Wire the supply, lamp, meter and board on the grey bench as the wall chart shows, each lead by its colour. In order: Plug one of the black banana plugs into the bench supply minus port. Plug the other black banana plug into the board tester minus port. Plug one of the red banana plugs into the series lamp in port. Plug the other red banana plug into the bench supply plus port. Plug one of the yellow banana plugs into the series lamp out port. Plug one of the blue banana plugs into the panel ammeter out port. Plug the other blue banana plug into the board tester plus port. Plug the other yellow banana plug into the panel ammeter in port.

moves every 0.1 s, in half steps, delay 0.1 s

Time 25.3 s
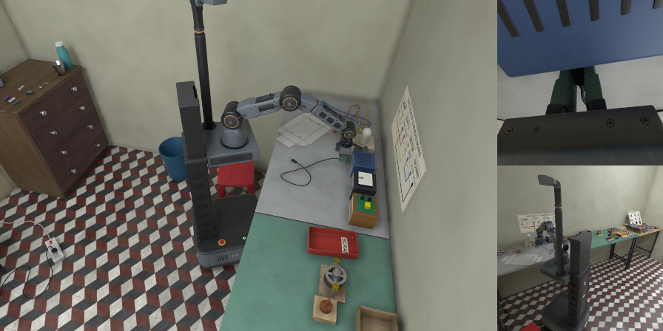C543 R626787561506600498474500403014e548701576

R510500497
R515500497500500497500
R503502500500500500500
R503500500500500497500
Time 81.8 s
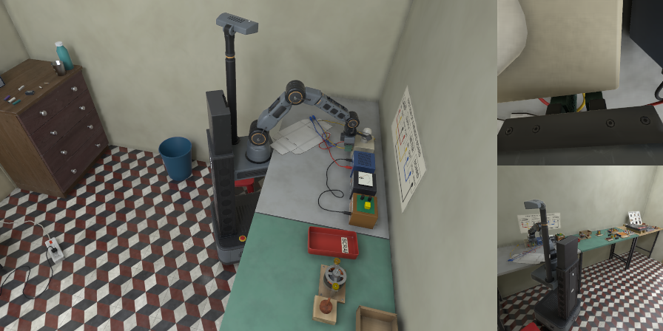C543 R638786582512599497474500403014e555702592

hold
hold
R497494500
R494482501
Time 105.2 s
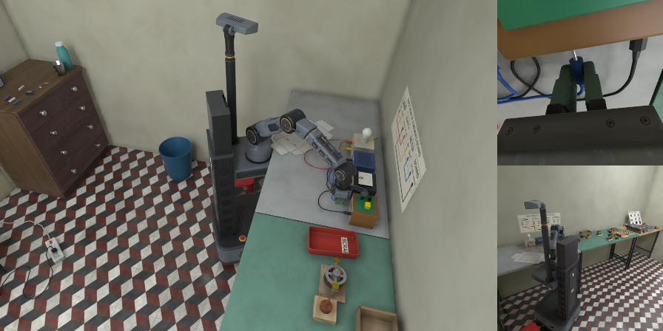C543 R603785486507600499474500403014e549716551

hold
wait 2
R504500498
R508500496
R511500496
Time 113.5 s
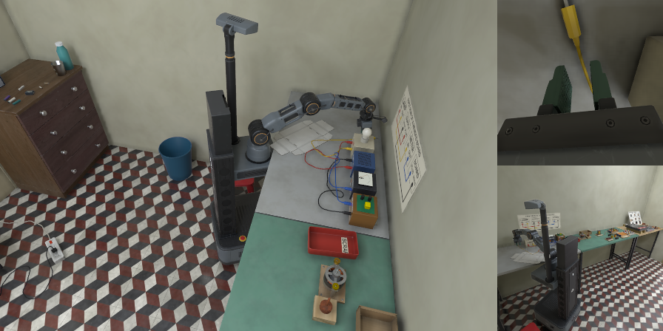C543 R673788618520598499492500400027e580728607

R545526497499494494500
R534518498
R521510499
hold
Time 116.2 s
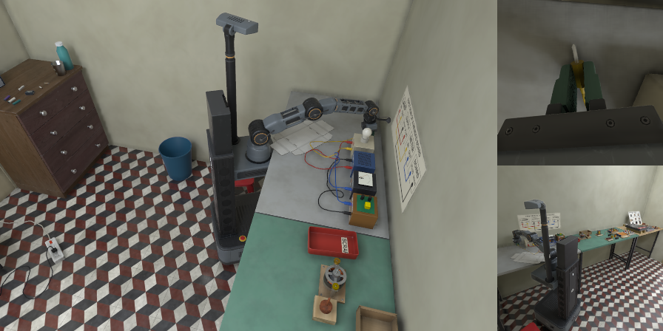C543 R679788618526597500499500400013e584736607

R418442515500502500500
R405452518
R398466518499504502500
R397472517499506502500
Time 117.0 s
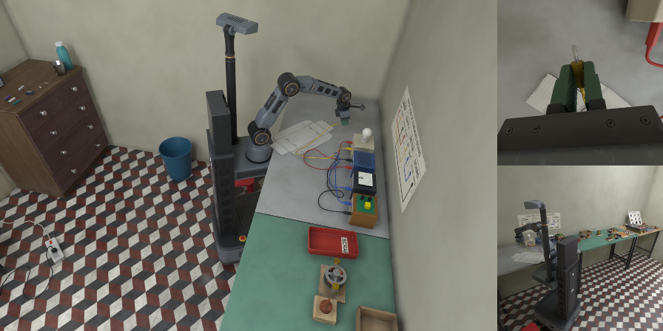C543 R637771622526596498493500400013e548698605

R421488425499508502500
R439494408499508502500
R454498399500506503500
R459500393500506503500
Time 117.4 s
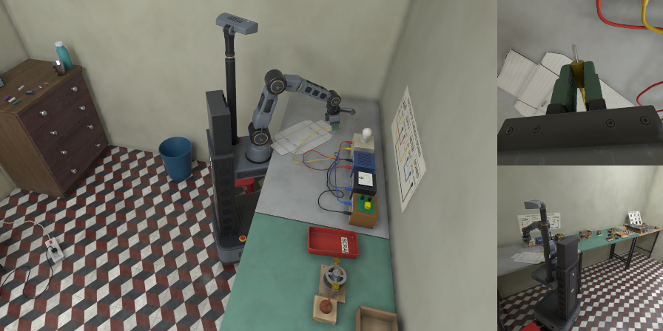C543 R622769608526597497488500401013e531691599

R460500391499508502500
R459500393499508502500
R461502392499506502500
R464504389499506502500
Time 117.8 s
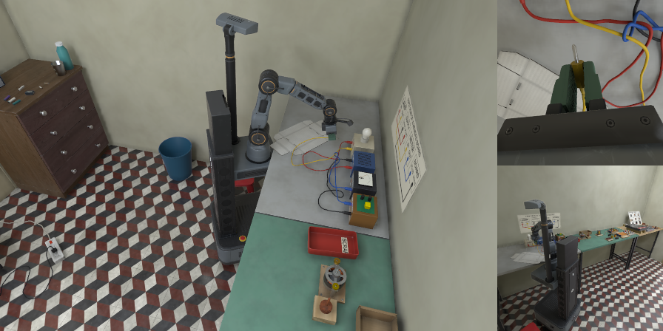C543 R611769582525597496483500401013e522690596

R468504390500508500500
R477508389500508500500
R483514387499506502500
R495520388499506502500
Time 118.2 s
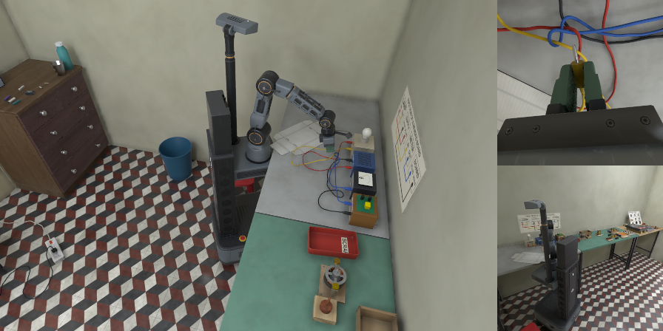C543 R605770559525597495478501402013e521690594

R502524388499506502500
R510528392
R518534398500502500500
R530542417
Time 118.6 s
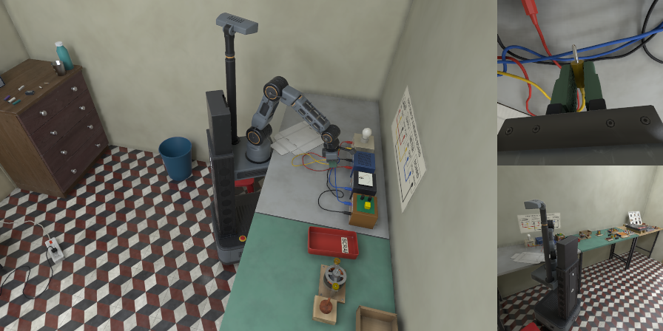C543 R605775538524597494475500403013e530692585

R539546439498502499500
R535538464
R526526482
R515512494
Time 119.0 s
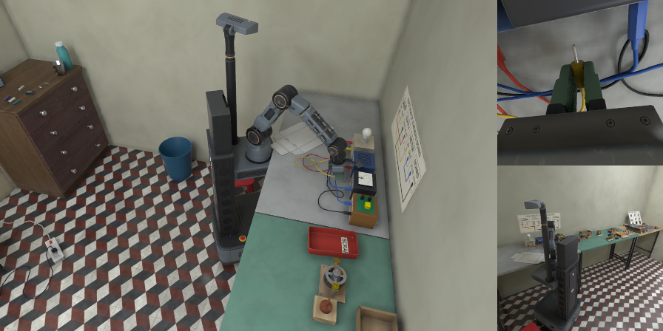C543 R613784524524597494474500403013e541698575

hold
hold
hold
R502502497
R506502495
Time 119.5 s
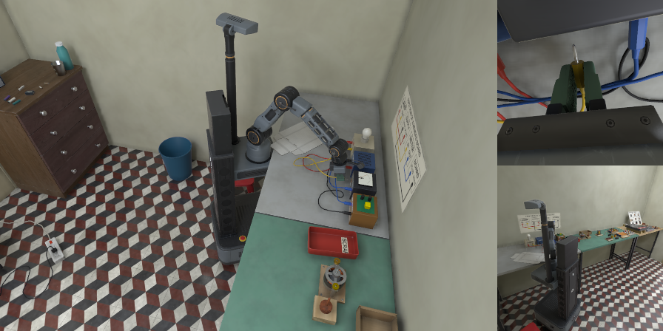C543 R614785524524597494474500403013e543699574

R511500496
R511500499
R510500497
R510500497
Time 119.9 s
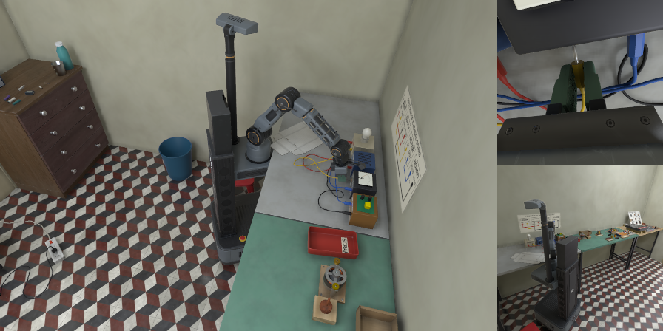C543 R616785523524597494474500403013e544700573

R510500497
R510500497
R508500496
hold
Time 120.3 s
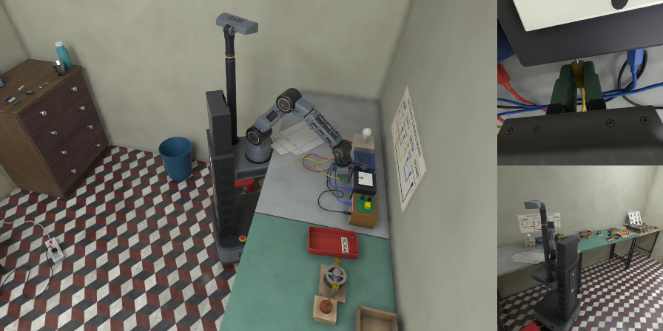C543 R618785523524597494474500403013e545701572

R503498500
hold
hold
R507498498
R512498497500500497500
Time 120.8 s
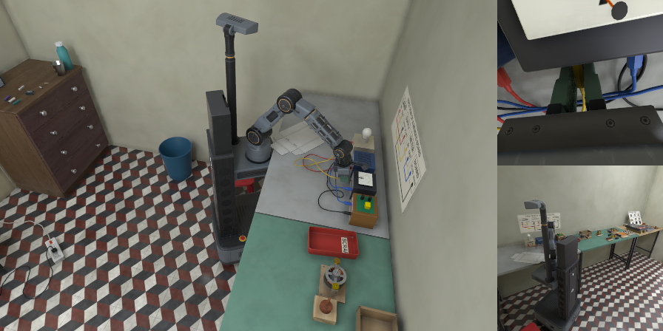C543 R619785522524597494474500403013e546701572

R514498495498500496500
R518498493
R520496493498500496500
R519496495
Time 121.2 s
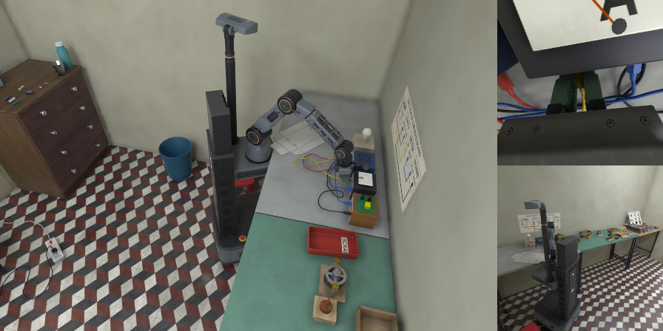C543 R621785522525597494474500403013e547702571

R523496493498500493500
R527496491
R527496491
hold
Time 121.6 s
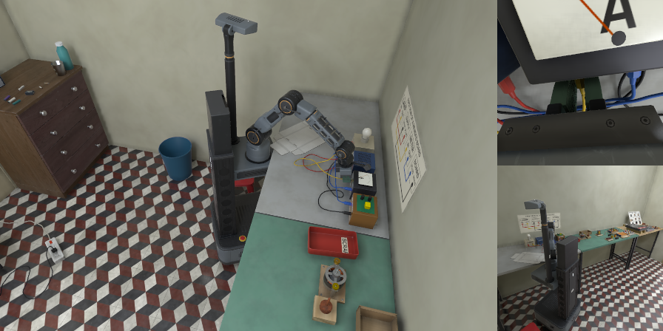C543 R621785522525597494475501403014e548703570

hold
R524496491496502489500
R527498491495502486500
R523498493494500488500
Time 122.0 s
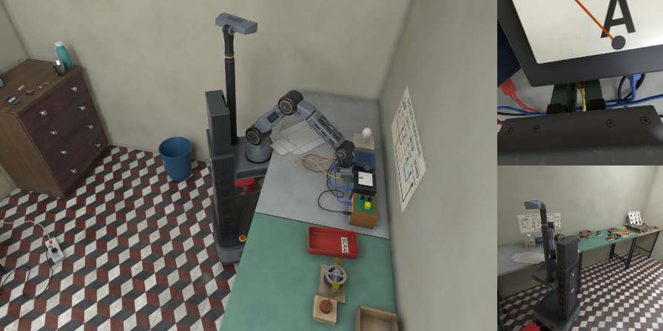C543 R622785521526596494474501403013e548703570

R522498494494500488500
hold
hold
R510500497498500496500
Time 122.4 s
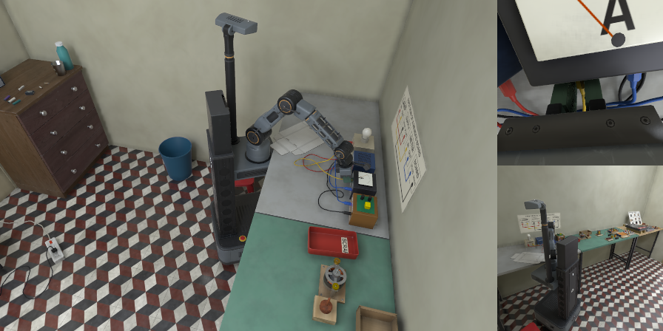C543 R622786521529595493474500403013e547702571

R500502500498500499500
R499502502499500502500
R499502502
hold
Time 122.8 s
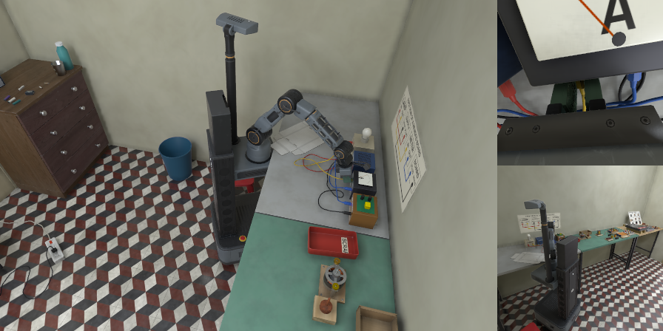C543 R622786521529595492474500403013e547702571

hold
R498502503
R496502502
hold
hold
R500500500500500500500
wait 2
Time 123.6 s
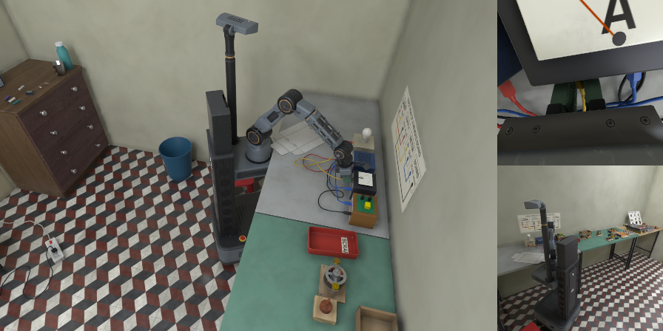C543 R622786521530595492474500403013e547702571

hold
R498500499500500500513
hold
hold
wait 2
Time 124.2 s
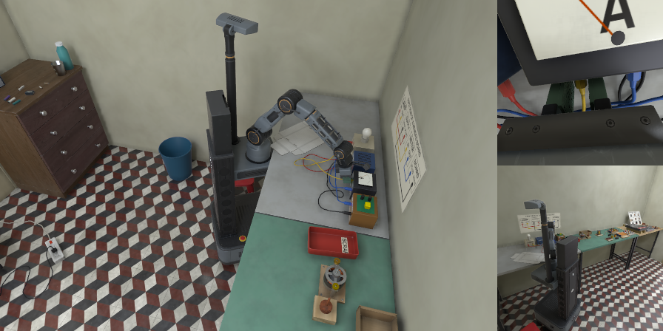C543 R622786521530595492474500403025e547702571

hold
R499496502
R495486504
R487474507502500501500
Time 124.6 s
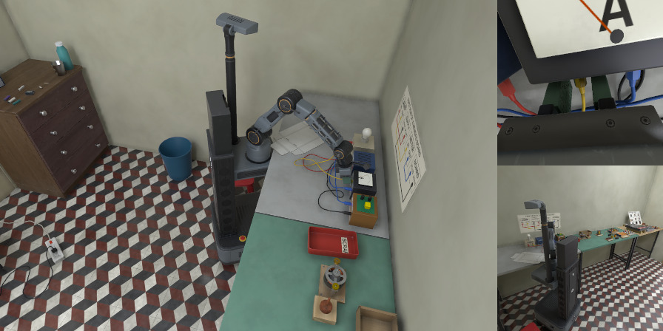C543 R622785521530595492474500403026e546702571

R479456517
R472450539
R466466574500500503500
R462486602501500506500
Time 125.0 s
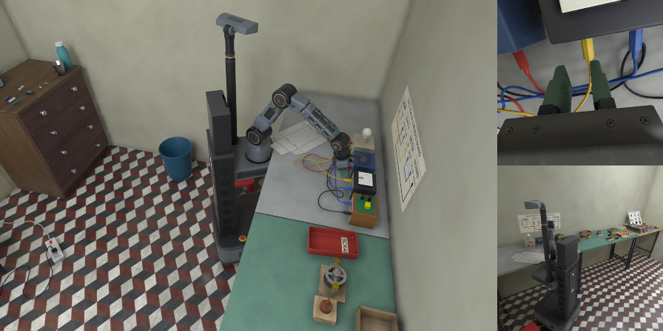C543 R617776528529595492474500403026e540697576

R460498615502500507500
R457502618503500510500
R457502618503500512500
R459502617505500514500
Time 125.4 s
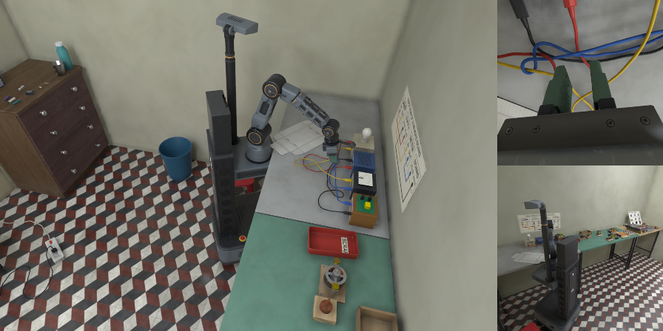C543 R607776553523597493474499403026e529691589

R457502618505500514500
R457502618505500514500
R457502618505500514500
R457502618505500514500
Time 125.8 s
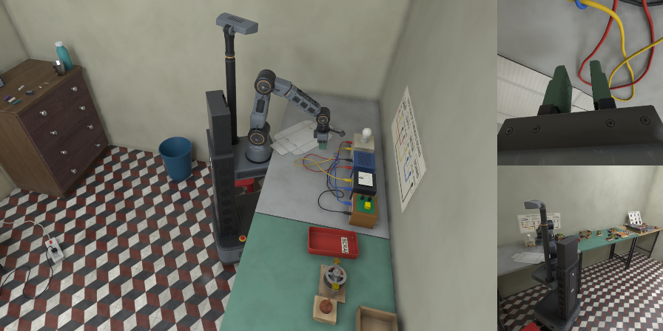C543 R598776579514599496474499404026e518689596

R457502618505500514500
R457506618505500514500
R459512617506500512500
R463526605506500509500
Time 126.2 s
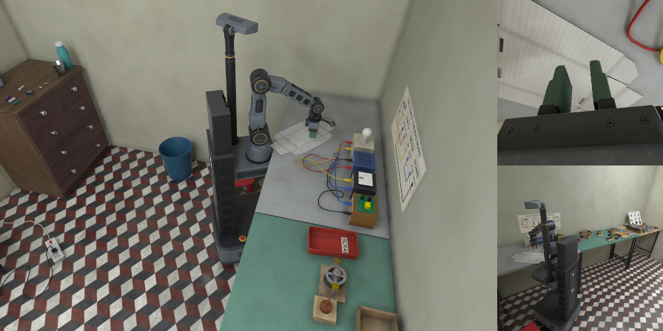C543 R590777601506600497474499404026e512689597

R471548581502500507500
R479562557502500504500
R486566537
R491556521
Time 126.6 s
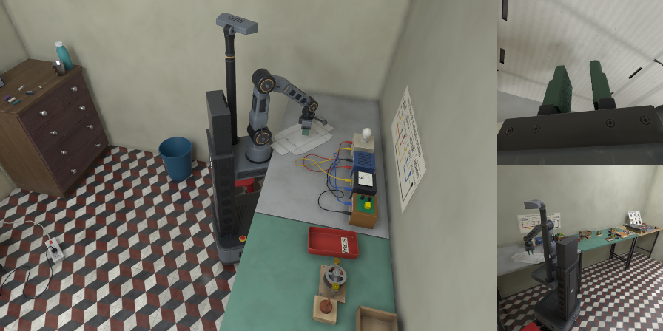C543 R582788621500600499474499404026e516689598

R496540509
R498522503502500501500
R500508500
hold
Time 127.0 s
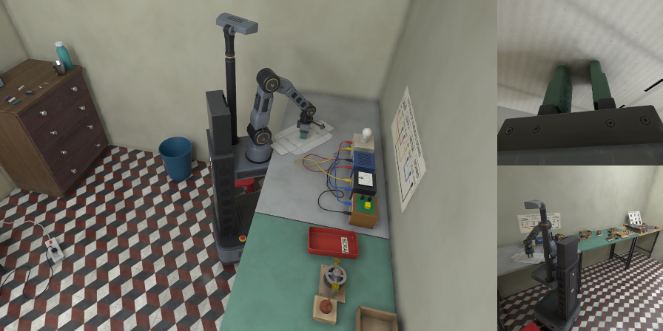C543 R581795622500600500474500403026e522690600

R500504500
hold
R500504503
R503502510
R508504519
R511504529500496500500
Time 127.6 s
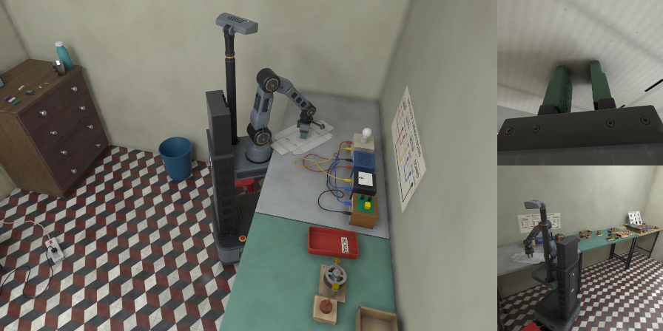C543 R582795623500600500474500404026e522690601

R512504537500494500500
R514504541499492502500
R515504539499492502500
R514504538500490500500
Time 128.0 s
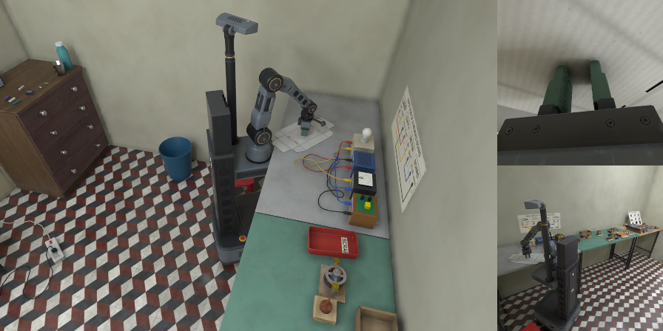C543 R584795630500600500477500403026e526691603

R512504540500490500500
R514502541502490501500
R513502535502492501500
R511502526
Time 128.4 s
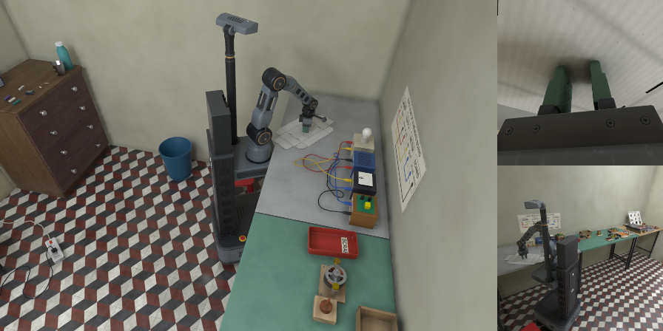C543 R587795638500600500483500401026e530692607

R507502518500498500500
hold
hold
R500502500
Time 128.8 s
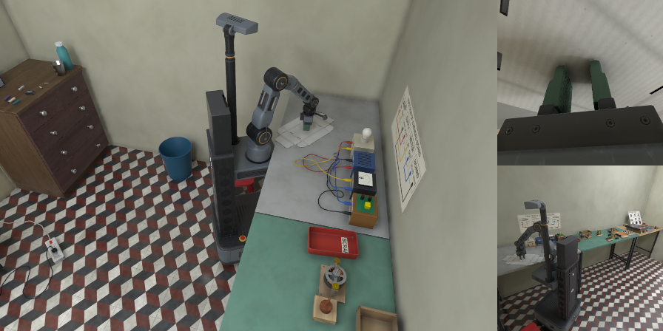C543 R589795643500600500487500401026e532692609

hold
R500498500499500502500
R500488500
R500470500500500500540
R498444499500500500540
